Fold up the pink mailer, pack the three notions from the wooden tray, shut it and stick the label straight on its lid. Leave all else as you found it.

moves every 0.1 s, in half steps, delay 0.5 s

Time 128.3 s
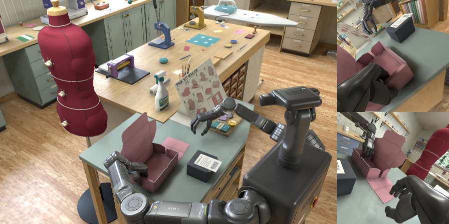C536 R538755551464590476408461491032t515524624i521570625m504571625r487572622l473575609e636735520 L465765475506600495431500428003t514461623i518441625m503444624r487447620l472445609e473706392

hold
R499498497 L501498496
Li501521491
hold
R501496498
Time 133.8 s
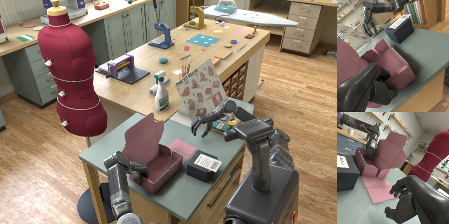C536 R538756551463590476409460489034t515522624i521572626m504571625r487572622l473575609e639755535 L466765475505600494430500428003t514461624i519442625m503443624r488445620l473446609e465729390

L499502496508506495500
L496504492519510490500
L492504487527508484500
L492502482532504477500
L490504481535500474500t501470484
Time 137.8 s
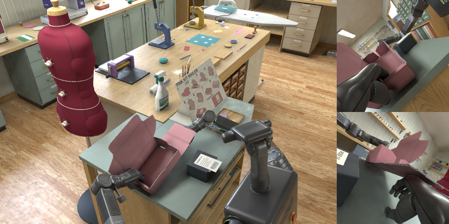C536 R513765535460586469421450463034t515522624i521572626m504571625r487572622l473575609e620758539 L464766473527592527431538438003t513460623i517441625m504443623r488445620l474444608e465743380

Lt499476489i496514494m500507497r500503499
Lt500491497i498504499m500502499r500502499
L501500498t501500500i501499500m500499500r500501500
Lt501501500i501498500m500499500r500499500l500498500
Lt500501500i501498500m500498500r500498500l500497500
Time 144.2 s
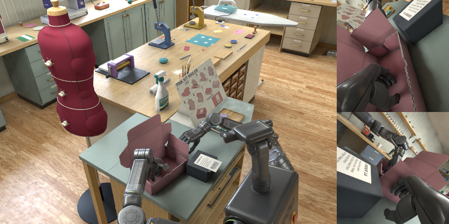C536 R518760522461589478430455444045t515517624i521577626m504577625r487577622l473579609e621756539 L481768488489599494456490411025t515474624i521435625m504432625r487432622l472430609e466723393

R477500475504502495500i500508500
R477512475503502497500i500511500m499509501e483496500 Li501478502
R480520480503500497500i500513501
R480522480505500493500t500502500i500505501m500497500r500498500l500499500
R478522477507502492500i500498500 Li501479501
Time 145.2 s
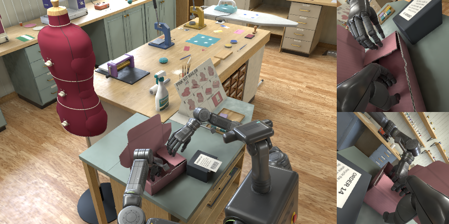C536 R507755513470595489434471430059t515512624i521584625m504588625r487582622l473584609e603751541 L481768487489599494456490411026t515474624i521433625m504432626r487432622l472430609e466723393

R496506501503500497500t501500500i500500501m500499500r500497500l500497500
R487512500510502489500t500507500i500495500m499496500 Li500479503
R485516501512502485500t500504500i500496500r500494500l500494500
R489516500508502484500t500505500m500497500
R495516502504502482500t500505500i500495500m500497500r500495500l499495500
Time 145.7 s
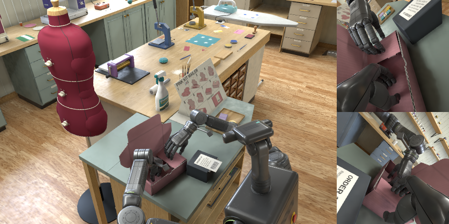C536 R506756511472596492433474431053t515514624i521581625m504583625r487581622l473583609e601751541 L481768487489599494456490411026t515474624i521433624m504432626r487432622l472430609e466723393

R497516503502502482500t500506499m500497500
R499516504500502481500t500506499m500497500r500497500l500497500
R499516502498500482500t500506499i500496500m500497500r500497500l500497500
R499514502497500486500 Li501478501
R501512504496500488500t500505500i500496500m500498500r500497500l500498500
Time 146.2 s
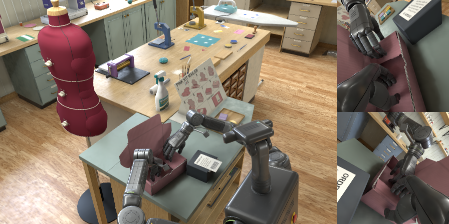C536 R504760512483599498429487430044t515519624i521577625m504579625r487575622l473577609e595748540 L481768487489599494456490411026t515474624i521433626m504432626r487432622l472430609e466723393

R502510505496500488500t501507499m500497500l500498500
R502508505496500488500t501508499i500496500r500498499l500497500
R504506506493500489500t501509498i500495499m500496499r500498499l500497500 Li501478502
R504506506493500491500t500509498i500494499m500496499r500498499l500497500
R504506506494500494500t500509498i500494498m500496499
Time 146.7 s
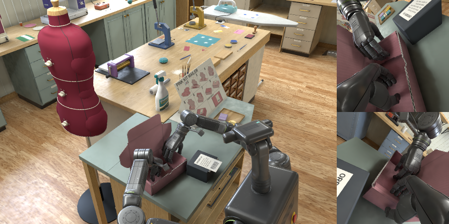C536 R504763512498600497428497431035t515523624i521573625m504575625r487571622l472573609e590747539 L481768487489599494456490411026t515474624i521433625m504432626r487432622l472430609e466723393

R504504506i500494499r500498500l500498500
R505502504t500508498i500493499m500497500
Rt500509498r500497500
Rt501510498i499491498m500495499l500499500
Rt501511497i499490498m500494499r501496499l500498500
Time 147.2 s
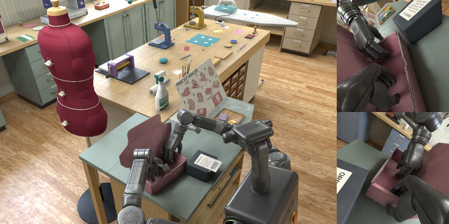C536 R505765514508599492428500431024t516530623i521568625m504570624r487569621l472569609e587747539 L481768487489599494456490411026t515474624i521433625m504432626r487432622l472430609e466723393

Rt501513496i500489497
Rt501514495i500489497m501494498l500498500
Rt501516495i500488497m501493498
Rt501517495
Rt501518494i499487496l500499500
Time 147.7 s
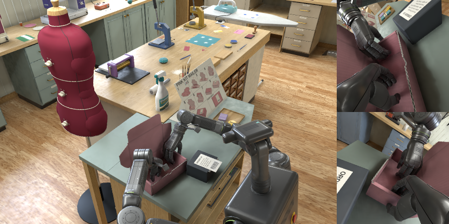C536 R505765514508599491428500431020t516532623i521567625m504568625r487568621l473567609e588747539 L480768487489599494456490411026t515474624i521432625m504432626r487432622l472430609e466723393

Rt502519494i499486496m500492498r500496499
Rt502520492i499485495m500491497l500498500
Rt502522492i500484495 Li500479502
hold
Rt502524491i500484495m500491497r500496499l501498500 L502522501
hold
Rt502526489i499483494m500490496r500496499
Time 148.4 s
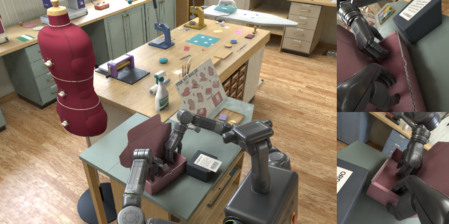C536 R505765514508599491428500431019t516533623i521566625m504567625r488567621l472564609e588747539 L480768487489599494456490411026t515474624i521432625m504432626r487432622l472430609e466723393

Rt503526489i499483495r500496499l500498499 Li500478501
Rt503526488i499483494m501491497l500498499
Rt503526488r500497500
Rt503527488i499484494m501493498r500499500 Li501477502
R491500501499496502500t503526488m500496499r500499500 L498516499497496503500i501476502
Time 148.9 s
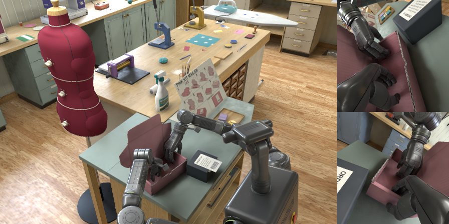C536 R506765514508599491428500431015t516534623i522564625m504565624r488566621l473563609e588747539 L481768487489599494456490411026t515474624i521433626m504432626r487432622l472430609e466723393

R485500505500490500500t503527487i499485494m500495498r500498500 L497514501497490501500
R477500511500486500500t503528486i499484494m500493498 L496512505497486501500
R471500515499484502500i498483493 L494510506497484501500i501478501
R471500515499484502500t502528486r500498500 L496510505497484501500
R476500513500484500500 L497510503497486501500i501483501
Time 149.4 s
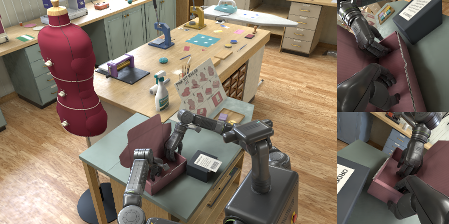C536 R506765515509599491428500431004t516540622i521558624m505559623r488562620l473561608e588747539 L481768488489599494456490411026t515474624i521434625m504432626r487432622l472430609e466723393

R482500508500490500500 L499510502497490501500i501487501
R488500504502494501500 L502508501498494499500i501494500m500503499r500502500l500502500
Rm500493497r500498500 L504488499t500498500i500510499r500503500l500503500
L504458499497498501500t501495499i500512498r500505500l500505500
L517424506509484503500t501484496i500518497m500503499e505454498
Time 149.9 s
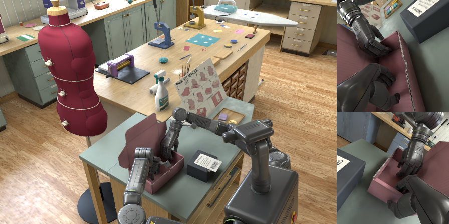C536 R501765519510599492438500422004t516540622i519558624m505558623r488559620l473561608e579744536 L479768489490599492469489406031t515474624i521424626m504432626r487432622l472430609e467721394

R501500498m500492496r501497499 L539408510521466506500t503472490i499518495m500507498r500503500l500503500e505442485
L564416512528454506500t499503502i500502501m500502501r500504500l500503500e510440491
L581438517528452506500t499509504i500499501m500502501r500506500l500505500
Rt503527487i501483493 L593458525526454505500t498510505i501499502m500502501r500506500l500505500
L599472533528454506500t500500501i500504500m500504500r500506500l500505500
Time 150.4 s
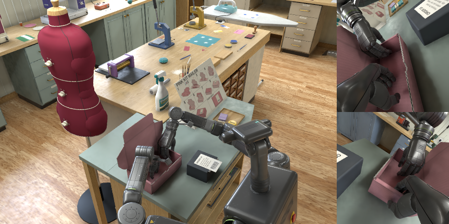C536 R499765520510599493441500419003t516540622i519558624m504559624r487559621l473561608e577743535 L479762490490599491474489404022t515470623i521431626m504435625r487436622l472434609e467716394

L582492555530452505500t500497500m500504500r500506500l500505500
L555508577530454505500t500496500i500505500m500504500r500505500l500506500
L533516574522462504500i500504500m500505500e549506594
L517514553516474504500t500497500i500505500m500505500e537504562
Rt502526487r500497499 L506506525510486502500t500496500i500505500m500505500
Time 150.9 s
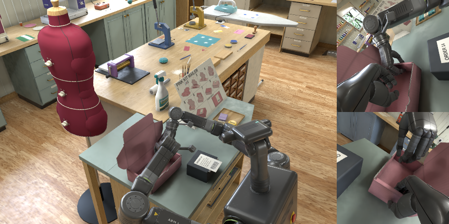C536 R499765520510599493441500419003t516540622i520558624m503558623r488558621l473561608e577743535 L499744496483598511516513402011t515465624i521439625m504440625r487443622l472440609e473701400

Li500504500m500503500
R501502498500500500500 L499498497t500497499i500503499
Rm501491495r500496499 Lt502481492i499511495m501505497
L501500498t503474488i499515493m501507496
L498512495500504500500t502484494i499509496m500504498
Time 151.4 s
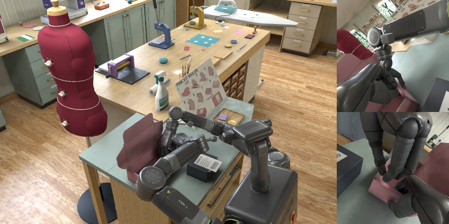C536 R499765520510599493441500419003t516540622i520559624m503559623r488558621l473561608e576743535 L510746513474594524545534417000t515461624i521446625m504448625r487449622l472447609e484701420

L492530493500508500500t501495499i498505499m500501500
Rt501525488r501496498 L492536493t500502500i497501500m499500500
L498534495
L499526496t501497498i500505498m500502499
R501502498 Lt503484493i499513495m501506498
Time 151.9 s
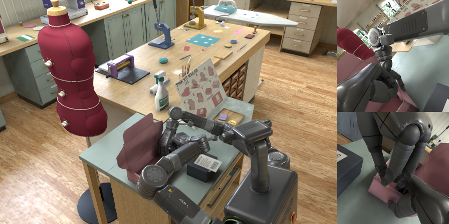C536 R499765520510599493441500419003t516540622i520559624m504559623r488558621l473561608e577743535 L510746513474593524546534418000t515454623i524450625m505451624r487449622l472447609e483702419

Lt505472485i498520490m501510495
R501500498 Lt505469482i497521489m501511495
hold
L499504496t507474485i499519491m502509497
L497470497t505488494i500510495m502504499r500497500l500498500e503478492
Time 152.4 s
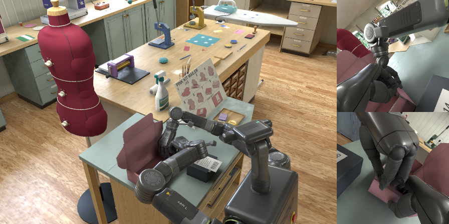C536 R499765520510599493441500419003t515540622i520559624m504558623r488558621l473561608e577743535 L509751512474593526543536417000t514454622i522448626m503449625r487449622l472447609e481705419

Rt500514494i500490496m501494497r500498499 L490450488496510499500t504506501i500498499m502497500r500494500l500494500e493470472
Rt500501500i500499500m500499500r500499500 L481458465489528500500t502519503i500488501m501489501r500487500l500488500
Rt500499500i500501500m500501500r500501500l500501500 L471482445484542503500t502524503i500486501m500484501r500484500l499486500
Rt500499500i500501500m500502500r500502500l500502500 L467494439482546504500t501526503i500485501m500484501r500482500l500487500
Rt500499500i500502500m500502500r500503500l500503500 L463496444480546503500t500521501i500481500m501485500r500483500l500484500
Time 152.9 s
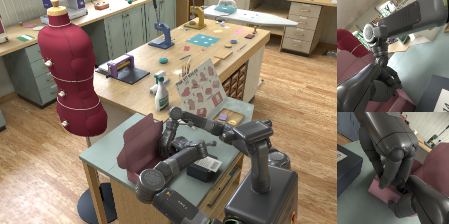C536 R499765520510599493441500419003t516540622i520559624m504559623r488558621l473561608e576743535 L509751513474593525543534416000t512450621i521449625m502450624r487449622l472447609e482704418

Rt500498500i500503500m500503500r500503500l500503500 L458498453480544503500t500514500i500485499m501485500
Rt500497500i500504500m500503500r500503500l500503500 L449504465482546504500r500493500l501491500
L444510480482546502500m500494500l501495500
Rt500495501m500501501r500503500l500502500 L437514492482546504500
Rt500495501m500501501l499502501 L437518503482546504500
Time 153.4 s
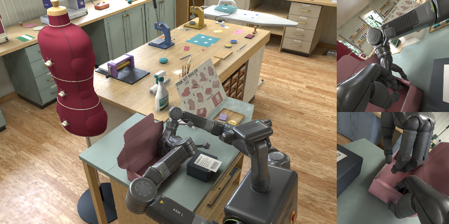C536 R499766520510599493441500419008t516537623i520561625m504560623r488560621l473562608e577743535 L502745502479596520514523404030t515477624i521432626m503432625r487428622l472429609e472702399

Rt500495501i501500500m500501501r500502501 L452514504486538503500
Ri501500501m500501501 L476508502493520502500e501510515
Rt500498501m500501501 L496500499
hold
hold
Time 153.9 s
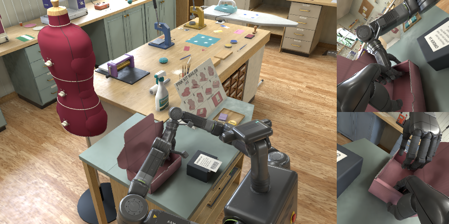C536 R499766520510599493441500419016t516533623i520565625m504564624r488564621l473566609e577743535 L487747495483598511472506404053t515487624i521420625m504419625r487418622l473417610e468709393

hold
Ri500501500
R501502498 L499500497
hold
hold
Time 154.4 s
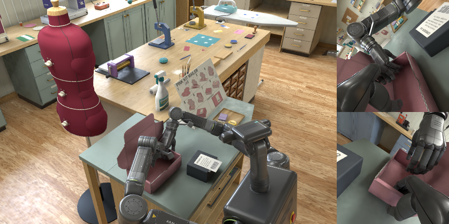C536 R499765520510599493441500419022t515529625i521565626m504565625r488566622l472568609e577744535 L482749496483598508459501409053t515487624i521420625m504419625r487418622l473417610e468710394

hold
R503468499 L501534515500502500500
R503438499e489464500 L501568528
R501418498e485452499 L514580526
R506414496497504501500t500498500i500501500m500503500r500502500l500502500e489454500 L526570516
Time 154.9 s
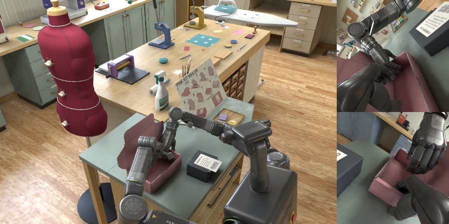C536 R499766520510599493441500419022t515528625i521566626m504565625r488566622l472568609e577744535 L482749496483598508460501409053t515487624i521420625m504419625r487418622l473417610e468710394

R533416497494528504500t500492500i500507500m500512501r500508500l500508500 L528554506499504502500
R563428508487552506500t500490500i500510500m500512500r500510500l500510500 L509532499
R569430521485562507500m500508500 L503526499
R556426533485566507500 L501528498
R535424545485564507500 L499528496i500497501
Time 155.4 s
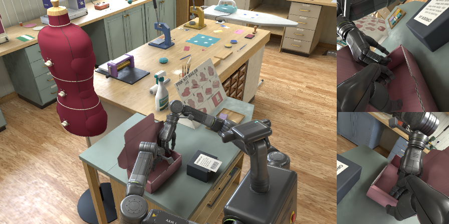C536 R499750520509599492440499420022t515528625i521566626m504565625r488566622l472568609e575735536 L484765501484598508459501409053t515487624i521420625m504420625r487418622l473417610e469717399

R517424553482564508500 L498528495
R507422556482564508500 Lt501498501i501496501
R499422555485564507500 Li501495501
R470434547485564507500e502464501 Lt502497501i502494501
R441448538485564507500e480466497
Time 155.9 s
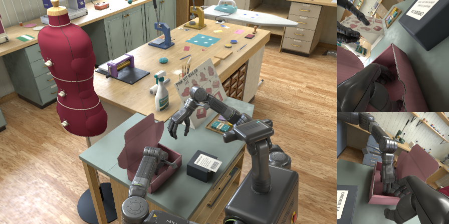C536 R514730527494597479407486465042t515519625i521576626m504576625r488576622l472578610e599733543 L486769502482598510458502409053t514489624i520422624m504419625r487418622l473417610e469720400

R420462527487566508500e460470494 L498528495498500499500t502497500i502493501
R415474518487562508500e450474491 Lt502497500i502493501
R430482511489548507500 Li502492501
R453488506494532506500 Lt502497500i502492501
R476494502499516504500 Lt502497500i502491501
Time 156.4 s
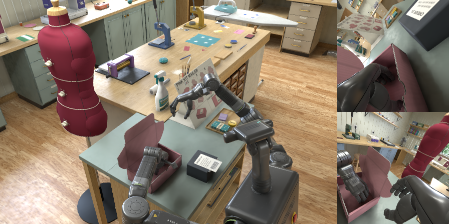C536 R508712541471592474406478527043t515518625i521576626m504576625r488576622l472578610e602725544 L486769502482598509458501409053t514488625i520422625m504419625r487418622l473417610e469720400

R491498501500506500500
hold
Lt502497501i501491501
R499498496 Li501490501
R486500480
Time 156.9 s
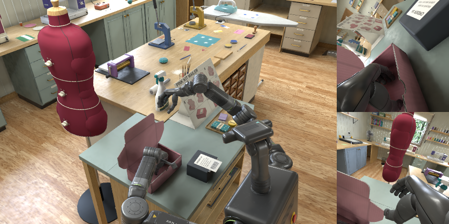C536 R492707544457588480425477562043t515518625i521576626m504576625r488576622l472578610e592720542 L486769502483598510458502409053t515488624i521421625m504419625r487418622l473417610e468720400

R469500461500498500500t500502500i500497500m500497500r500497500l500499500 L499530497
R458500446t500506499i500497499m500499499l500498500 Li501489500
R451498442t500504500i500497500m500498500l500499500
R450498439t500501500i500499500r500497500l500496500 Lt502497500i501489500
R452500440t500505499i500497500m500498500r500495500l500494500 Li501489500
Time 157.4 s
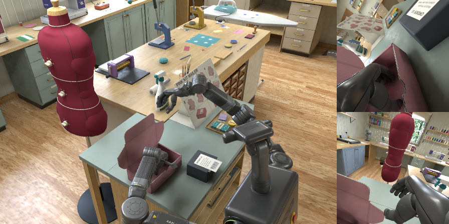C536 R491707543457588480425478562043t515518625i521576626m504576625r488576622l472578610e591720542 L486768502483598510458502409052t515487625i521421626m504419625r487418622l473417610e468720400

R456500446t500502500m500498500r500498500l500499500 Lt503498499i501489500
R463500455t500504500i500495500m500495500r500495500l500496500e468486482 L501530498
R475498468t500503500i500495500r500495500l500495500
R486498480t500504500i500495500m500495500r500495500l500496500
R494500494t500504500i500495500m500495500r500495500l500495500
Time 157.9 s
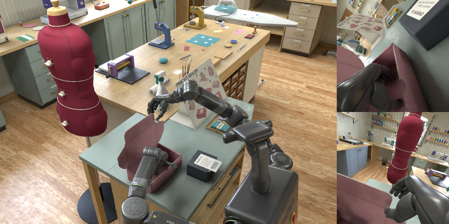C536 R478707527458588480424478562035t515523624i521572625m504573625r488571622l473573610e578718537 L485768502483598510458502409052t515487625i521420626m504419625r487418622l473417610e468720400

R498500499i500495500m500495500r500495500l500494500
Rt500503500i500495500m500495500r500495500 Lt503499501
Rt499503500i500495500m500495500r500495500l500494500
Rt499504500i500495500m500495500r500495500l500494500 Li501492500
Rt500504500i500495500m500495500r500495500l500494500
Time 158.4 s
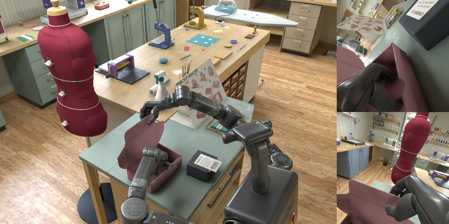C536 R471707519458588480424478562022t515529624i521565625m504567625r488564622l473568610e573716534 L485769502483598510458503409053t515487624i521418626m504419625r487418622l473417610e468720400

Rt500504500i500494500m500495500r500494500l500494500
Rt500504500i500494500m500495500r500495500l500495500
Rt500504500i500495500m500495500 Lt503499501i501493500
Rt500505500m500495500
Rt500505498i499496498m500499499r500496500l500496500
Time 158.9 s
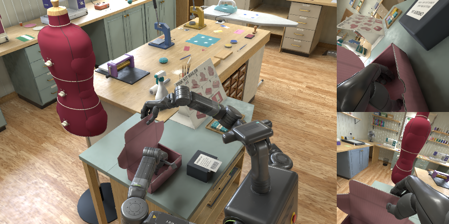C536 R471707519458588480424478562009t515534624i521557626m504559625r488556622l472558610e572716533 L485769502483598510458502409053t515487624i521418626m504419625r487418622l473417610e468720400

Rt501512495i499491496m500499498 Li501494500
Rt502519492i499488495m500497497r500496498
R502500501503500503500t502520492r500496498l501498499
R503502499513500517500l501498499
R504508499525500532500 Li501495500
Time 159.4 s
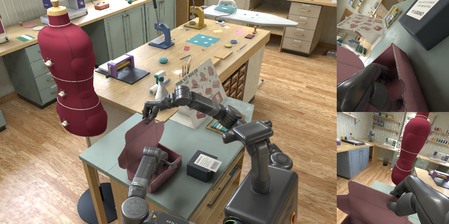C536 R471707519458588480424478562000t515537625i521553626m504552626r488551622l472552610e573716534 L486769502483598510458501409054t515487625i521418625m504419625r487418622l473417610e468720400

R499518504528500535500
R490530509526502533500i498488495
R482546515526502533500t500518493i498487494 Lt503500500i501496500
R476564519528502535500
R473580522529502536500 Lt504500500
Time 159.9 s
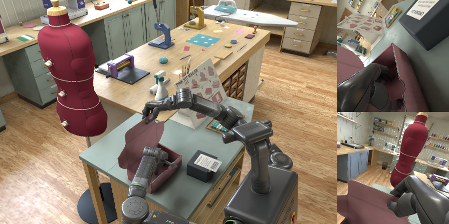C536 R471707519447584488428463558000t516538624i521552626m504551624r487549622l472550610e576720536 L486769502482598509458501409054t515487625i521418625m504419625r487418622l473417610e468720400

R470590523528502535500 Li502497501
R473588522525502532500e512604483
R479576518520502528500t501517493i500488495e509596476 Li502498501
R485558512513500522500
R494542504506500513500
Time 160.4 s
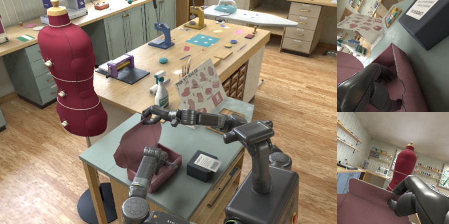C536 R467714523421561509447426542000t517542623i520554626m504554625r486553624l472553611e583737539 L486769502482598510458501409054t514487624i521417625m504419625r487418622l473417610e469720400

R512502490496500501500
R532466475488500491500
R553448460487500489500
R565450449488502491500e520454522 Li500498500
R574468442495502496500e524474515
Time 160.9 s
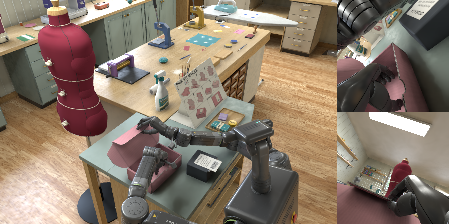C536 R462727527410538519467409525000t515539624i520552625m504555625r485556625l472553611e584757534 L486769502483598510458502409054t515488624i521418625m504419625r487418622l473417610e469720400

R574486442499500502500t501515495i500492497m500497499r502494498l501497499e526498510
R545498463t500505498i500497499m500499499r500499499l500499500e516506504
R516502486t500499500i500501500m500501500r500501500l500501500 Li501498501
Rt500499500i500501500m500502500r500502500l500502500 Lt504498501
Rt500499500i500502500m500503500r500503500l500502500 Li501498501
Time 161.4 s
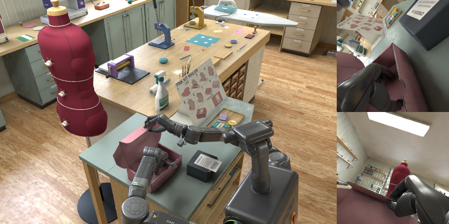C536 R476716515412544518463412529000t516538624i520551625m504553625r486554624l472552610e589748539 L486769502483598510458502409054t515488624i521419625m504419625r487418622l473417610e469720400

Rt500498500i500502500m500503500r500503500l500502500
Rt500494500i500508500m500506500r500506499l501505500 Lt504497500
Rt500493500i500510500m500508501r501508499l500515500
Ri501508500r501508499l501511499
Rr501504499
Rr501501499l500501499
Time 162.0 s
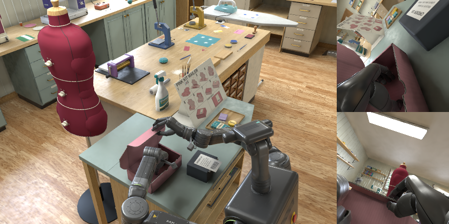C536 R482715511411543518463412530004t516536624i520554625m504556625r486557624l472555611e591748539 L486768502483598510458502409054t515488625i521419626m504419625r487418622l473417610e469720400

hold
R502498505t500498500i500503500m500502500r500502499l500502500
R514494533t499497500m500503500l500503500 Li501499500
R526490563r500502500 Lt504496500
R537488586493500491500t500496501i500504500m501504500r500504500l500504500e577464522
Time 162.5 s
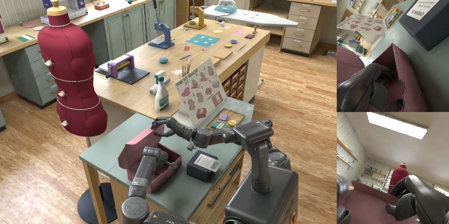C536 R482715511411543517463412530020t515529624i521564625m503565626r487566622l473567610e591748539 L486769502483598510458502409054t515488624i521419626m504419625r487418622l473417610e468720400

R543488592486500480500t500497500i500502500m501502500r500503500l500502500e584444522
R546490597480500474500t500495500i500505500m500505500r500505500l500505500e582434515
R544498597471500468500t500498500i500501500m500501500r500501500l500501500
R540514595459494472500t500494500i500506500m500506500r500506500l500506500
R531530590450486480500t500489500i500511500m500510500r500510500l500510500
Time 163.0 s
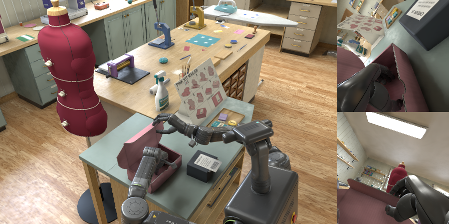C536 R486714519412544517462412530026t515527624i521567625m504568626r487568621l473570609e602745542 L486769502483598510458502409054t515488624i521419625m504419625r487418622l473417610e468720400

R507544587444484484500t500490500i500510500r500510500
R477552581443486486500 Lt505495501
R453560572443486486500 Li501500501
R439562557443486486500
R435562521444486484500
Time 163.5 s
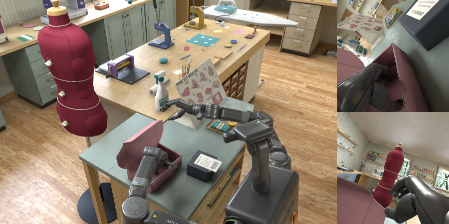C536 R498716545425566498442436550039t515520624i521574626m504574626r487574622l473577610e621732544 L486769502483598510458502409054t515488624i521419625m504419625r487418622l473417610e469720400

R434560489448486485500 Lt505494500
R449542477459490490500
R468526476473494492500
R486510484487498495500 Lt504494499i500499500
R496502494496500499500
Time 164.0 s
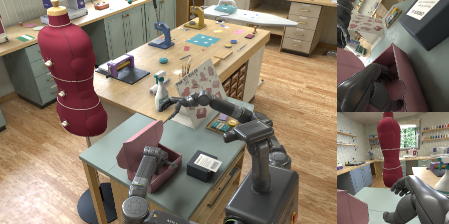C536 R489731563437562453428476565055t515512624i521582626m504581626r487582621l473584610e603736544 L486768502482598510458502409054t515488625i521420626m504419625r487418622l473417610e469720400

R500498500
hold
Lt505493500
hold
hold
